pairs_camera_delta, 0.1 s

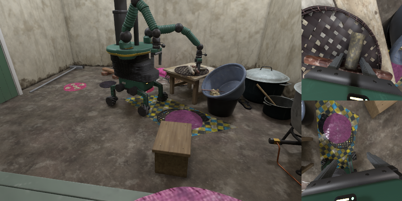R 50 -308 1608, 2 90 43, -54 37 -75, 110. L 539 -345 2125, 1 90 43, 2 43 -90, 62. Base. Camera 972, -2 -90 -43

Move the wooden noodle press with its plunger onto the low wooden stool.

R: position x=+0 y=+0 z=+0 | L: position x=-1 y=+0 z=+0 rotation rx=+0.0 ry=+0.0 rz=+0.1 grip=-40 | base forward=+0 left=+0 turn_left=+0.0
